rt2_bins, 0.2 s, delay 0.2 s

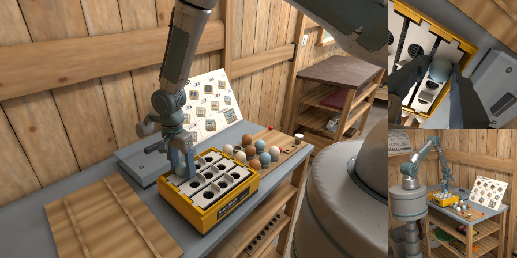R 462 302 940, -1 0 -100, 85 53 -1, 49. Base. Camera -115 449 1420, 82 -30 -49, -37 -93 -5

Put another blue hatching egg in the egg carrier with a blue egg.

0 128 128 138 128 128 128 116 128 128 128
